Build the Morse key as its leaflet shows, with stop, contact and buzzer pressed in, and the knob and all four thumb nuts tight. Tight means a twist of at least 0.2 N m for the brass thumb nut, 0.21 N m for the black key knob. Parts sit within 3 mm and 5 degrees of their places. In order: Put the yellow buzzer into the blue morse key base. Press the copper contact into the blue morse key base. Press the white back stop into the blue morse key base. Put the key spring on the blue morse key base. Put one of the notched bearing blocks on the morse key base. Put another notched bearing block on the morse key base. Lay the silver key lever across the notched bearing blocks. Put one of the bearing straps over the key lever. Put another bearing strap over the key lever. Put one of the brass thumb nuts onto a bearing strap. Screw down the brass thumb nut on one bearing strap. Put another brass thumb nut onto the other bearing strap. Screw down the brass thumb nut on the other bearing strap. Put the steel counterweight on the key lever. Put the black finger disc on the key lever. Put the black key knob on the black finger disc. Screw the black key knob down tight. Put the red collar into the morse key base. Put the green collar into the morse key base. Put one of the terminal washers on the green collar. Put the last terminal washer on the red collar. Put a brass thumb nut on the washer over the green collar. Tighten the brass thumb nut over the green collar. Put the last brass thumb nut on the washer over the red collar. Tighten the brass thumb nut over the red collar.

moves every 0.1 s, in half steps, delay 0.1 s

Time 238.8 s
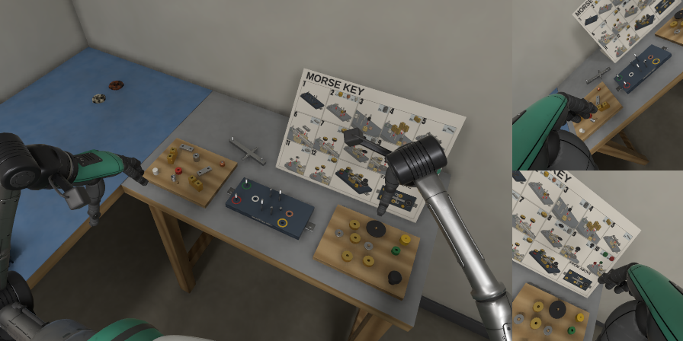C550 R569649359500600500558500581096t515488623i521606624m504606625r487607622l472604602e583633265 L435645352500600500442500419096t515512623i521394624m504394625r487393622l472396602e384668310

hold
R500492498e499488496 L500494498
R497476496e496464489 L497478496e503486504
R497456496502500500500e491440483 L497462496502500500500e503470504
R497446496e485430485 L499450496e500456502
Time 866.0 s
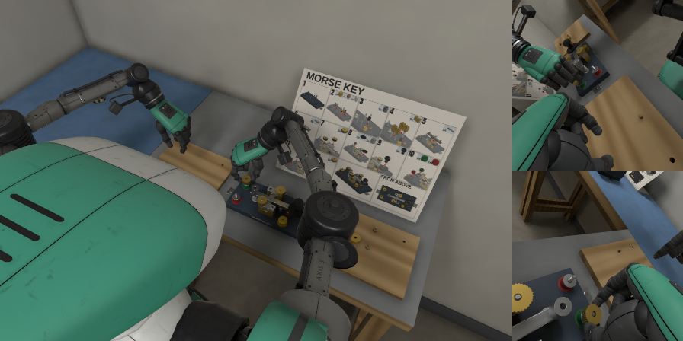C550 R495702410500600500400500492013t514527624i515566625m507545569r490542561l478541556e532642335 L445691430500600500414500550015t515475624i515432626m506457574r490460566l479461559e375634381

Rt496498500i505503500
Rt489501500i510499500
R500500500t486505500i514495500
Rt488507500i511493500
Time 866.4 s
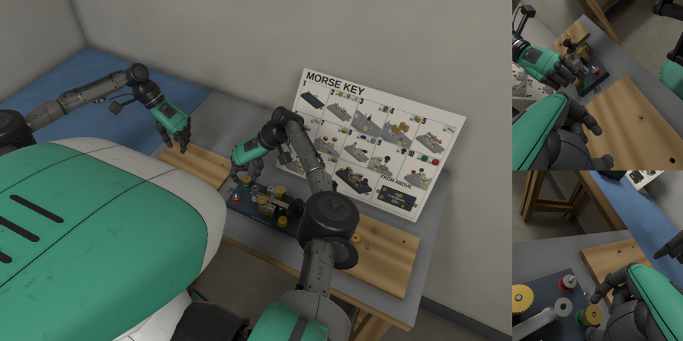C550 R495702410500600500400500492014t504527624i526567625m507545569r490542561l478541556e532642335 L445691430500600500414500550015t515475624i515432626m506457574r490460566l479461559e375634381

Rt496508500i505492500
Rt503510499i497491498
Rt508511499i494489497
Rt509506500i495492498
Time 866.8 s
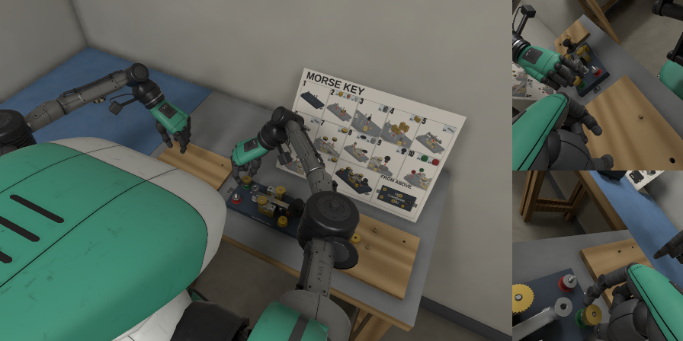C550 R495702410500600500400500492001t501536624i529559625m507545569r490542561l478541556e532642335 L445691430500600500414500550015t515475624i515432626m506457574r490460566l479461559e375634381

Ri496493498
Rt509505499i495494498
Rt510505498i494494497
Rt511505498i494494497
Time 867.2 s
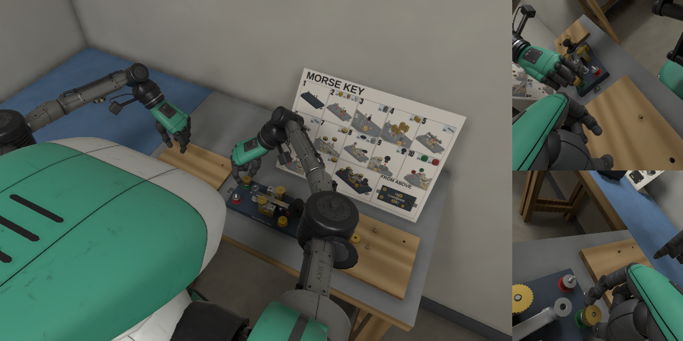C550 R495702410500600500400500492004t503533624i526561626m507545569r490542561l478541556e532642335 L445691430500600500414500550015t515475624i515432626m506457574r490460566l479461559e375634381

Rt511506498i493493497
Rt511507498i494493497
Rt510509497i495492497
Rt509510497i497491497
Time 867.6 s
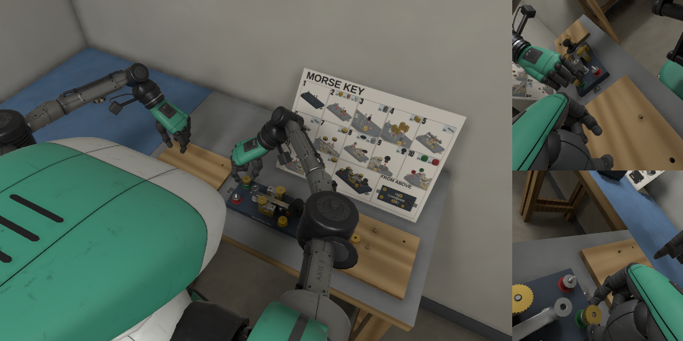C550 R495702410500600500400500492010t511529624i518564625m507545569r490542561l478541556e532642335 L445691430500600500414500550015t515475624i515432626m506457574r490460566l479461559e375634381

Rt504500500i497500500
Rt502497500i499503500
Rt500496500i499504500
Rt498497500i503503500
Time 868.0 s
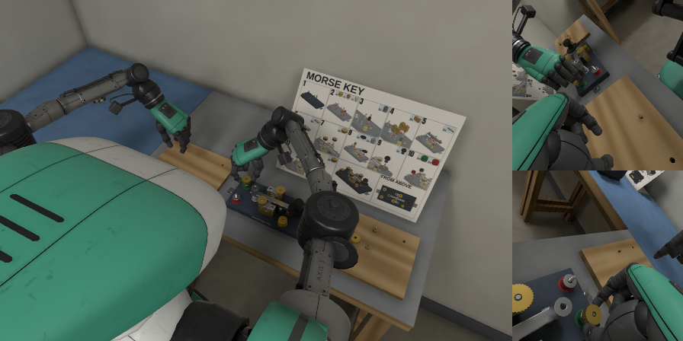C550 R495702410500600500400500492014t515526624i515567625m507545569r490542561l478541556e532642335 L445691430500600500414500550015t515475624i515432626m506457574r490460566l479461559e375634381

Rt491500500i508500500
Rt487504500i513496500
Rt486507500i512493500
Rt493508499i507493499
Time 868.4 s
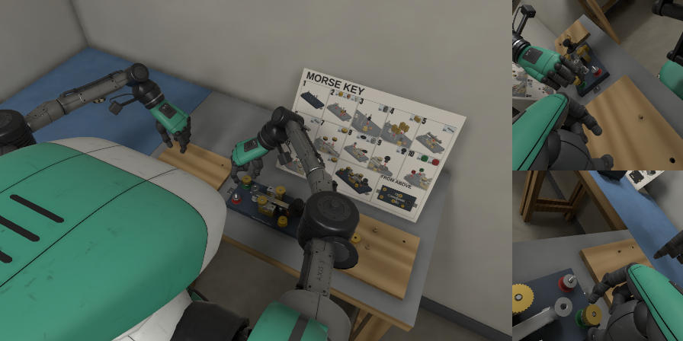C550 R495702410500600500400500492011t501529624i528565626m507545569r490542561l478541556e532642335 L445691430500600500414500550015t515475624i515432626m506457574r490460566l479461559e375634381

Rt501509499i500492498
Rt507510499i495490498
Rt508509499i494490498
Rt508506500i495493498
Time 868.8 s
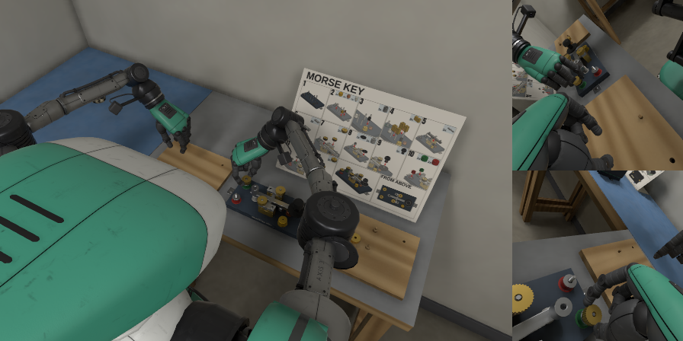C550 R495702410500600500400500492001t501535624i529559625m507545569r490542561l478541556e532642335 L445691430500600500414500550015t515475624i515432626m506457574r490460566l479461559e375634381

Rt508505500
Rt510505499i495494497
Rt511505498i494494497
Rt511506498i493494497
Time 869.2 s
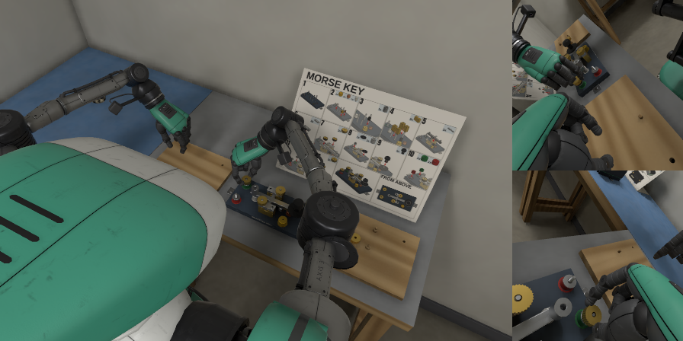C550 R495702410500600500400500492005t504533624i525561625m507545569r490542561l478541556e532642335 L445691430500600500414500550015t515475624i515432626m506457574r490460566l479461559e375634381

Rt512507498i494493497
Ri495492497
Rt510509497i496491497
hold
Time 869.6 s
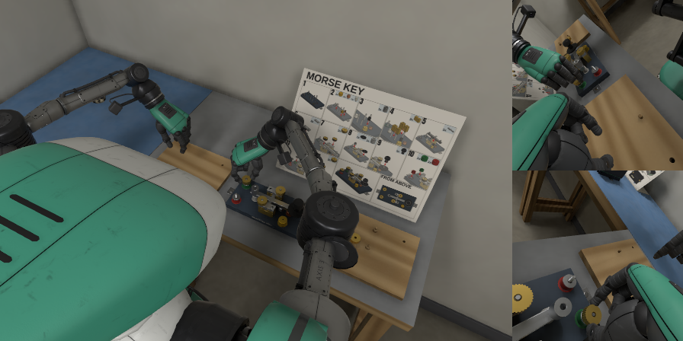C550 R495702410500600500400500492010t512529624i517564625m507545569r490542561l478541556e532642335 L445691430500600500414500550015t515475624i515432626m506457574r490460566l479461559e375634381

Rt503498500i498502500
Rt501495500i499505500
Rt499496500i501504500
Rt494498500i506502500
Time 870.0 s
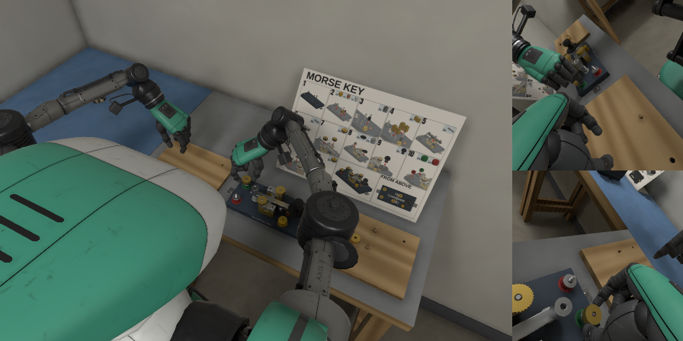C550 R495702410500600500400500492016t514525624i515568625m507545569r490542561l478541556e532642335 L445691430500600500414500550015t515475624i515432626m506457574r490460566l479461559e375634381

Rt488503500i511498500
Rt486507500i514494500
Rt490508500i510492500
Rt498508499i503492499
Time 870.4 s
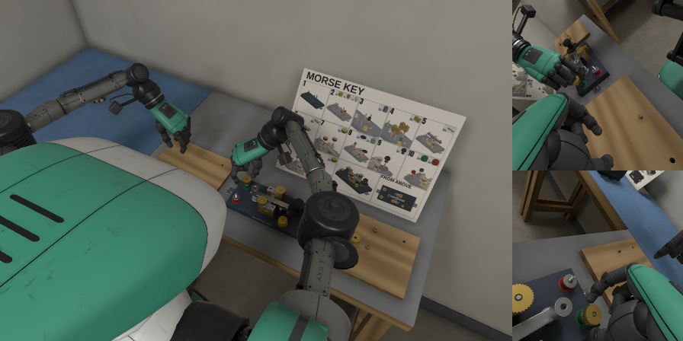C550 R495702410500600500400500492008t500530624i530563625m507545569r490542561l478541556e532642335 L445691430500600500414500550015t515475624i515432626m506457574r490460566l479461559e375634381

Rt505509499i496491498
Rt508510499i494490498
Rt508506500i495493498
Rt508505500
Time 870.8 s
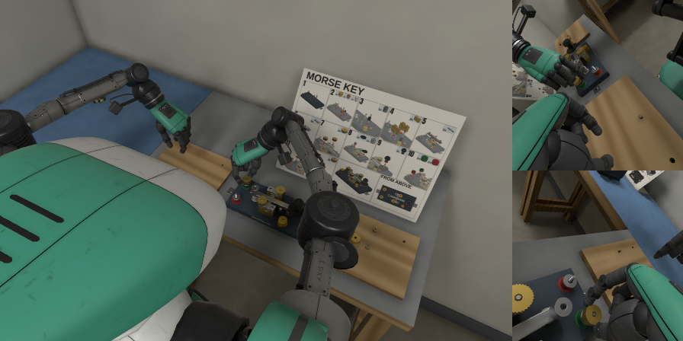C550 R495702410500600500400500492002t501535624i528559625m507545569r490542561l478541556e532642335 L445691430500600500414500550015t515475624i515432626m506457574r490460566l479461559e375634381

Rt509505499i495494497
Rt510505498i494494497
Rt511506498i494494497
Rt511506498i494493497
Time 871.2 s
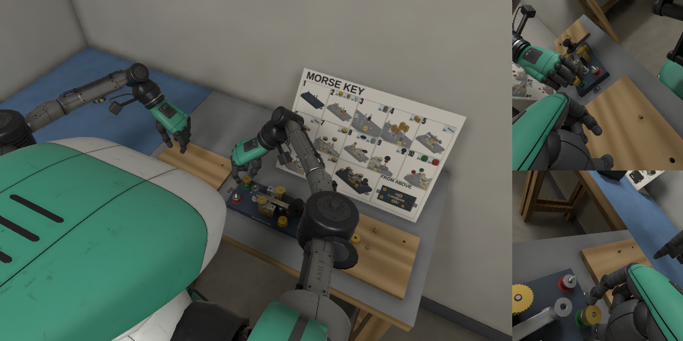C550 R495702410500600500400500492006t505532624i524562625m507545569r490542561l478541556e532642335 L445691430500600500414500550015t515475624i515432626m506457574r490460566l479461559e375634381

Rt511508498i494492498
Rt511509497i495491497
Ri497491497
Rt504499500i498501500
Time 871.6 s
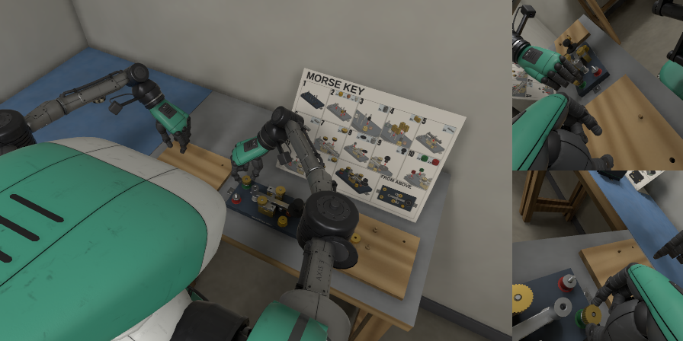C550 R495702410500600500400500492010t514529624i516564625m507545569r490542561l478541556e532642335 L445691430500600500414500550015t515475624i515432626m506457574r490460566l479461559e375634381

Rt501496500i499504500
Rt501496500i500504500
Rt497497500i504503500
R500500500t490501500i509499500
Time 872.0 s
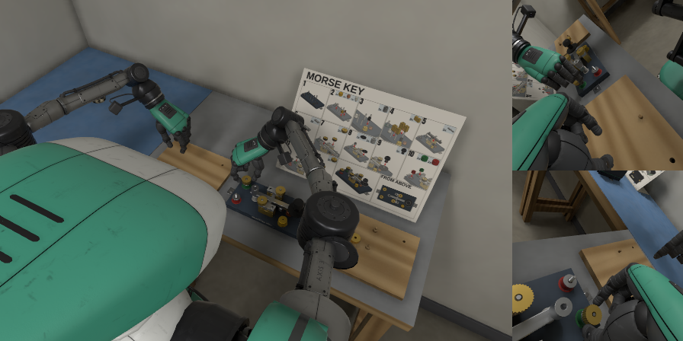C550 R495702410500600500400500492016t514525624i516569625m507545569r490542561l478541556e532642335 L445691430500600500414500550015t515475624i515432626m506457574r490460566l479461559e375634381

Rt485505500i513495500
Rt487508500i512493500
Rt495508499i506493499
Rt503509499i499491498
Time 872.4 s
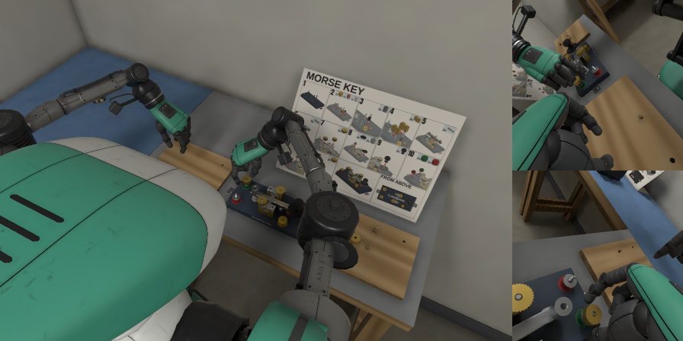C550 R495702410500600500400500492006t499532624i531562625m507545569r490542561l478541556e532642335 L445691430500600500414500550015t515475624i515432626m506457574r490460566l479461559e375634381

Rt507510499i494490498
Rt508506500
Rt508505500i495493498
Rt509505499
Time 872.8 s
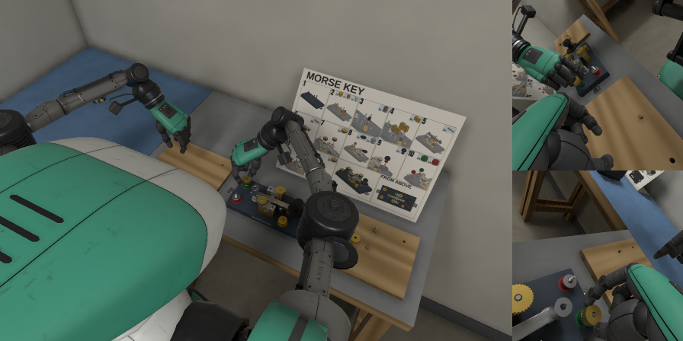C550 R495702410500600500400500492002t502535624i528559625m507545569r490542561l478541556e532642335 L445691430500600500414500550015t515475624i515432626m506457574r490460566l479461559e375634381

Rt510505499i495494497
Rt511506498i494494497
Rt511506498i493494497
Rt511507498i493493497
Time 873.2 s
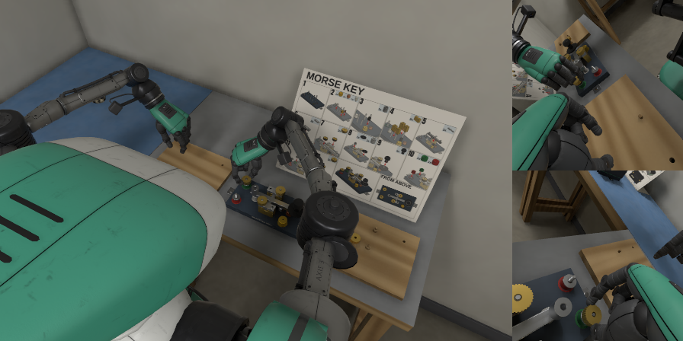C550 R495702410500600500400500492007t506531624i523563625m507545569r490542561l478541556e532642335 L445691430500600500414500550015t515475624i515432626m506457574r490460566l479461559e375634381

Rt510508497i494492497
Rt509509497
Rt504500500i497500500
Rt503498500i499502500
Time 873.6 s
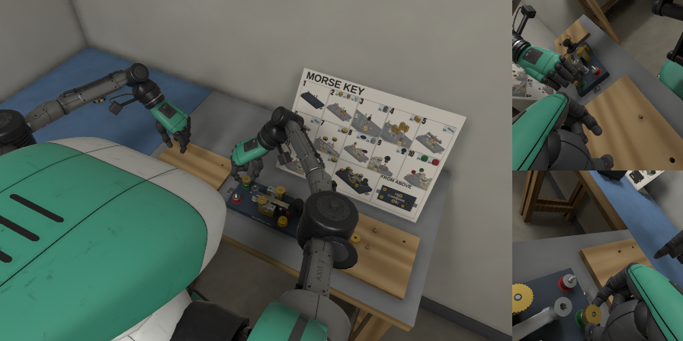C550 R495702410500600500400500492011t514529624i516565625m507545569r490542561l478541556e532642335 L445691430500600500414500550015t515475624i515432626m506457574r490460566l479461559e375634381

Rt501496500i499504500
Rt499497500i502503500
Rt493499500i507501500
Rt487503500i512497500
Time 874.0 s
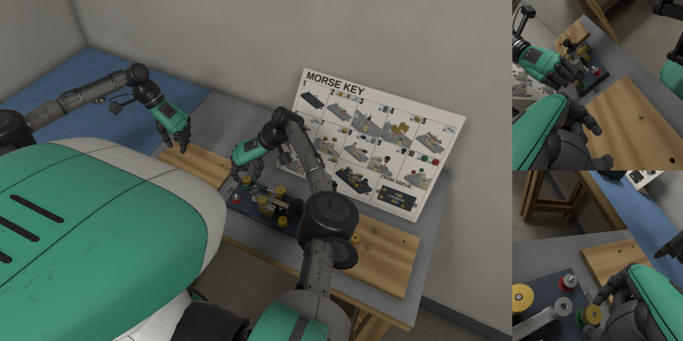C550 R495702410500600500400500492016t512525624i518568625m507545569r490542561l478541556e532642335 L445691430500600500414500550015t515475624i515432626m506457574r490460566l479461559e375634381

Rt486507500i513494500
Rt491508500i508493500
Rt499509500i501492499
Rt506510499i496490498
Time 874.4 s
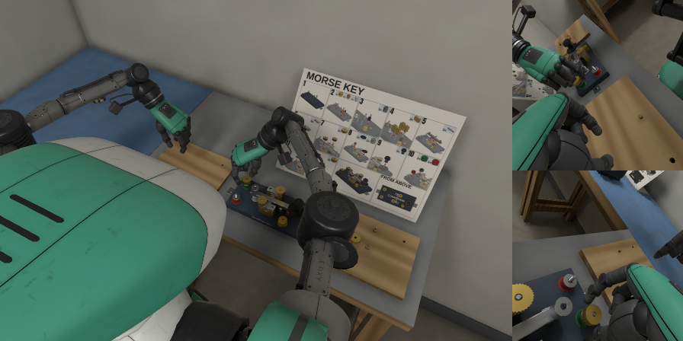C550 R495702410500600500400500492004t499533624i530561625m507545569r490542561l478541556e532642335 L445691430500600500414500550015t515475624i515432626m506457574r490460566l479461559e375634381

Rt509510498i495490497
Rt509505499i496493498
Ri495493498
Rt509505499i495494497
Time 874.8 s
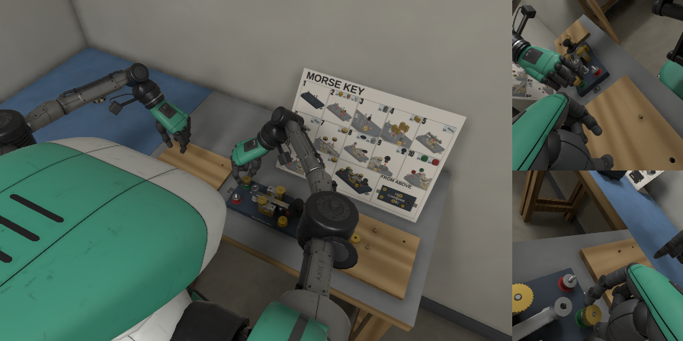C550 R495702410500600500400500492002t502535624i528560625m507545569r490542561l478541556e532642335 L445691430500600500414500550015t515475624i515432626m506457574r490460566l479461559e375634381

Rt510505499i494494497
Rt511506498i494494497
Rt512506498i494493497
Rt511508497i494492497
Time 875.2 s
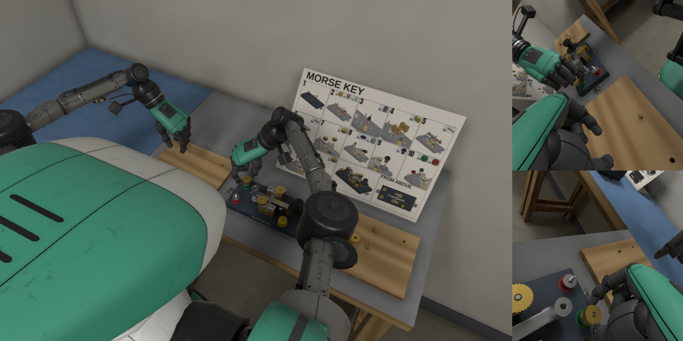C550 R495702410500600500400500492008t507531624i521563625m507545569r490542561l478541556e532642335 L445691430500600500414500550015t515475624i515432626m506457574r490460566l479461559e375634381

Rt510509497i495491497
hold
Rt503499500i498501500
Rt502496500i500505500
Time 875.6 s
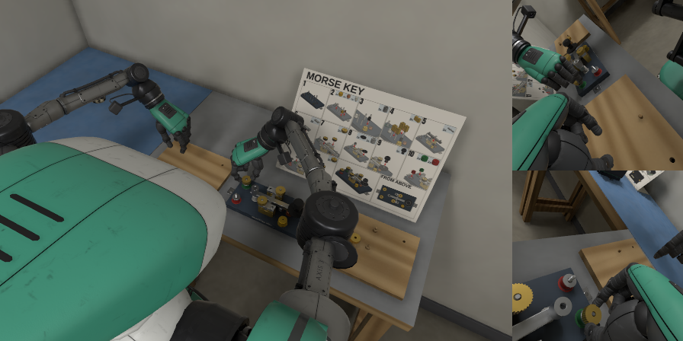C550 R495702410500600500400500492011t513529624i515565625m507545569r490542561l478541556e532642335 L445691430500600500414500550015t515475624i515432626m506457574r490460566l479461559e375634381

Rt501496500
Rt496498500i505502500
Rt489501500i510498500
Rt486506500i514494500
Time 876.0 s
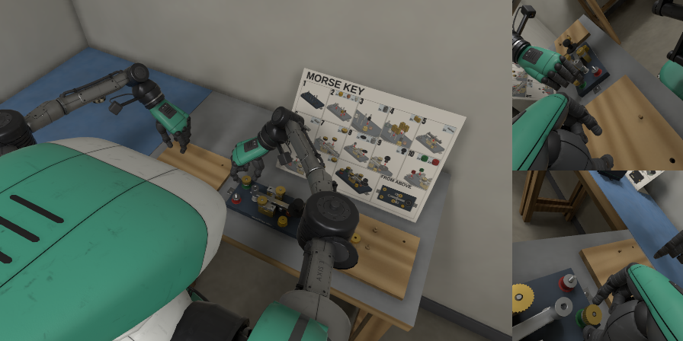C550 R495702410500600500400500492016t509525624i521568625m507545569r490542561l478541556e532642335 L445691430500600500414500550015t515475624i515432626m506457574r490460566l479461559e375634381

Rt488507500i511493500
Rt496508500i504493500
Rt504509499i498491498
Rt508511499i494490497
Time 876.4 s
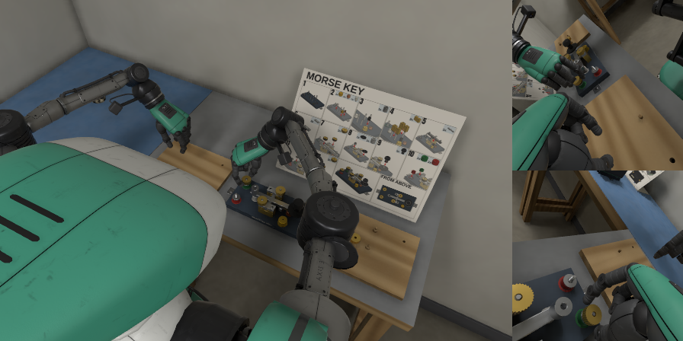C550 R495702410500600500400500492002t500535624i530559625m507545569r490542561l478541556e532642335 L445691430500600500414500550015t515475624i515432626m506457574r490460566l479461559e375634381

Rt509506500
Rt508505500i495493498
Rt508505499i495494498
Rt509505498i495494497
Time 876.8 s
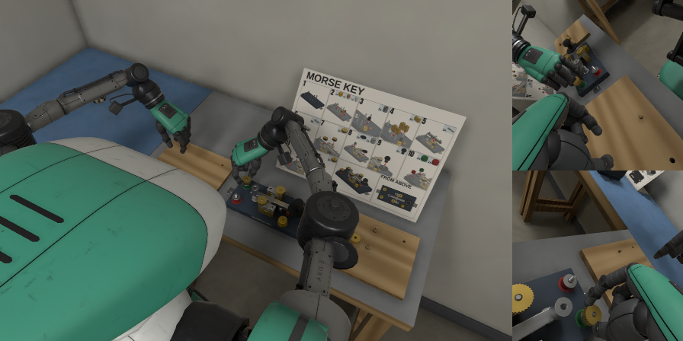C550 R495702410500600500400500492003t503534624i527560625m507545569r490542561l478541556e532642335 L445691430500600500414500550015t515475624i515432626m506457574r490460566l479461559e375634381

Rt510505498i494494497
Rt511506498i494493497
Rt511507498i494493498
Rt510509497i495492497
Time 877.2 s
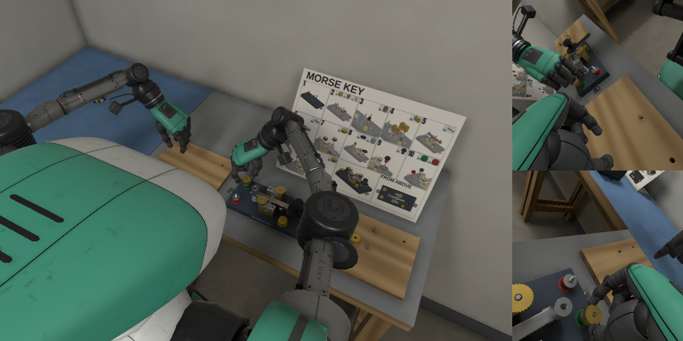C550 R495702410500600500400500492009t509530624i520563625m507545569r490542561l478541556e532642335 L445691430500600500414500550015t515475624i515432626m506457574r490460566l479461559e375634381

Ri496491497
Rt504500500i497500500
Rt502497500i499503500
Rt502496500i500505500
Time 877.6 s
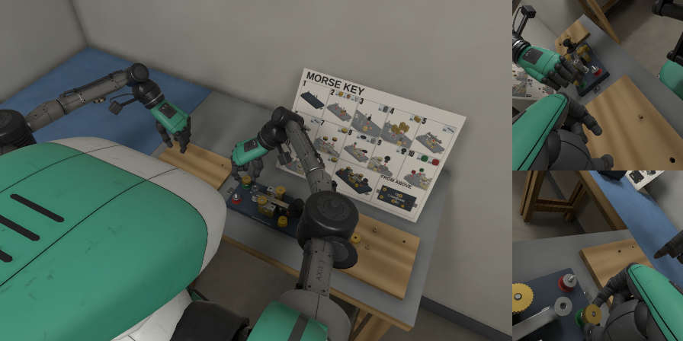C550 R495702410500600500400500492013t514527624i515566626m507545569r490542561l478541556e532642335 L445691430500600500414500550015t515475624i515432626m506457574r490460566l479461559e375634381

Rt498497500i503503500
Rt491500500i508500500
Rt486504500i513496500
Rt487508500i513493500
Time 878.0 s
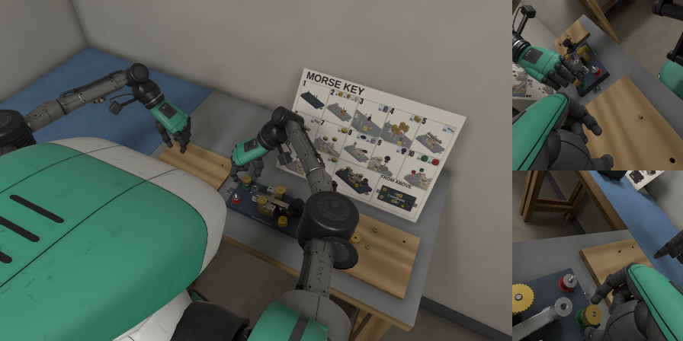C550 R495702410500600500400500492015t506526624i524567626m507545569r490542561l478541556e532642335 L445691430500600500414500550015t515475624i515432626m506457574r490460566l479461559e375634381

Rt493508499i507493499
Rt501509499i500492498
Rt507510499i495490498
Rt508509499i494490498
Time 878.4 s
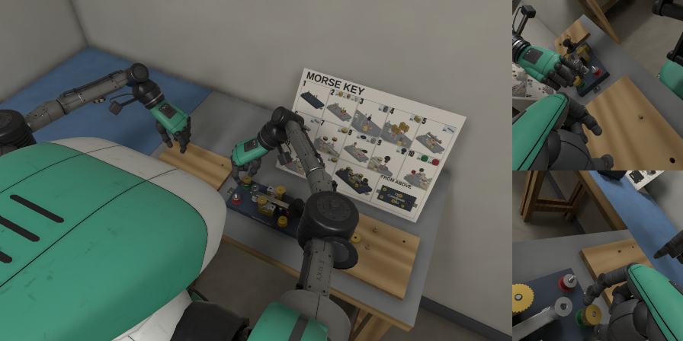C550 R495702410500600500400500492001t501535624i529559624m507545569r490542561l478541556e532642335 L445691430500600500414500550015t515475624i515432626m506457574r490460566l479461559e375634381

Rt508505500i495493499
Rt508505500i495494498
Rt509505499i495494497
Rt510505498i494494497
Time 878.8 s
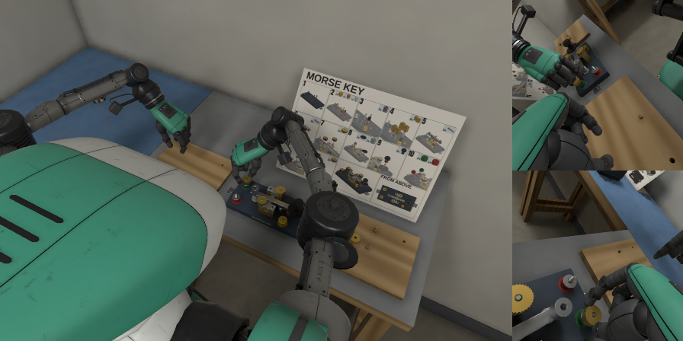C550 R495702410500600500400500492003t503534624i526560626m507545569r490542561l478541556e532642335 L445691430500600500414500550015t515475624i515432626m506457574r490460566l479461559e375634381

Rt511506498i494494497
Rt511507498i494493497
Rt511508497i495492497
Ri495491497
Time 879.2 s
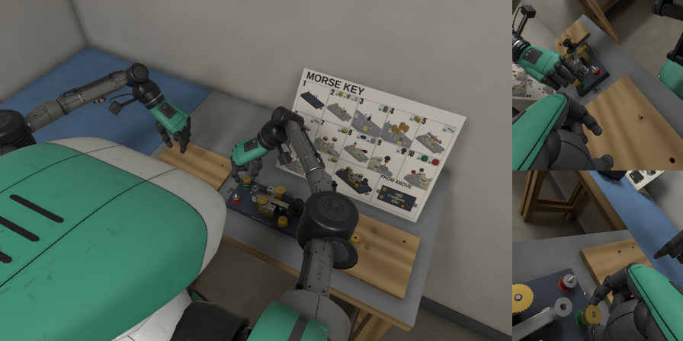C550 R495702410500600500400500492009t510530624i519564625m507545569r490542561l478541556e532642335 L445691430500600500414500550015t515475624i515432626m506457574r490460566l479461559e375634381

Rt508510497
Rt502499500i498502500
Rt501496500i500505500
Rt499496500i501504500
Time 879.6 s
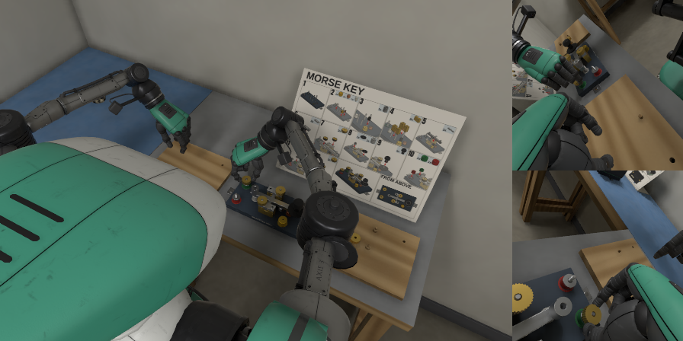C550 R495702410500600500400500492013t514527624i515566625m507545569r490542561l478541556e532642335 L445691430500600500414500550015t515475624i515432626m506457574r490460566l479461559e375634381

Rt494498500i506502500
Rt488503500i511498500
R500500500t486507500i514494500
Rt490508500i510493500
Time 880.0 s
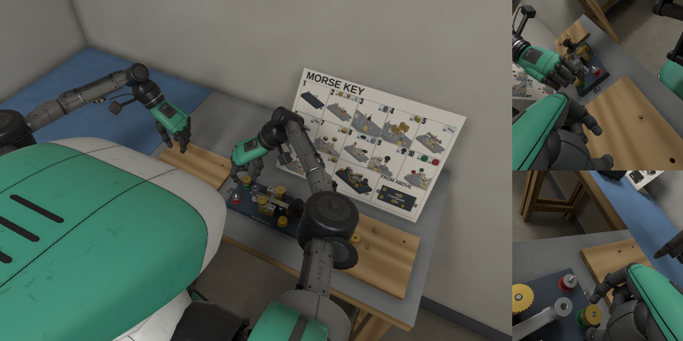C550 R495702410500600500400500492012t503528624i527566625m507545569r490542561l478541556e532642335 L445691430500600500414500550015t515475624i515432626m506457574r490460566l479461559e375634381

Rt498508499i503492499
Rt505510499i497491498
Rt508510499i494490498
Rt508506500i495493498
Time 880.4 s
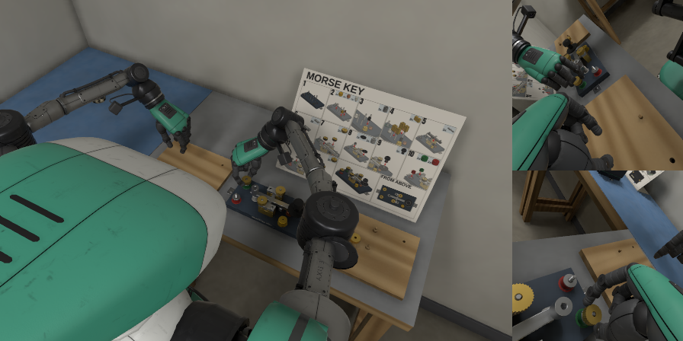C550 R495702410500600500400500492001t501536624i529559625m507545569r490542561l478541556e532642335 L445691430500600500414500550015t515475624i515432626m506457574r490460566l479461559e375634381

Rt508505500i495494498
Rt509505499i495494497
Rt509505498i494494497
Rt510506498i494494497
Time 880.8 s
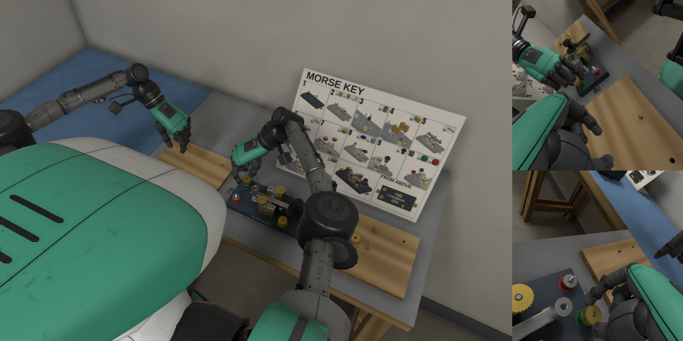C550 R495702410500600500400500492005t504533624i525561625m507545569r490542561l478541556e532642335 L445691430500600500414500550015t515475624i515432626m506457574r490460566l479461559e375634381

Rt511506498i494493497
Rt510508497i494492497
Rt509509497
Rt508510497i497491497
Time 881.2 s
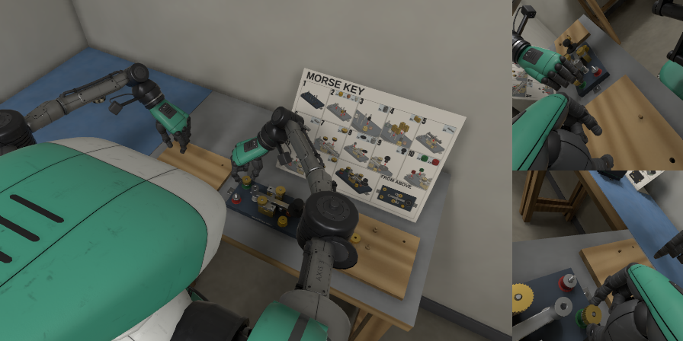C550 R495702410500600500400500492010t512529624i517564625m507545569r490542561l478541556e532642335 L445691430500600500414500550015t515475624i515432626m506457574r490460566l479461559e375634381

Rt504499500i498501500
Rt502496500i499504500
Rt501496500i500504500
Rt496498500i503503500
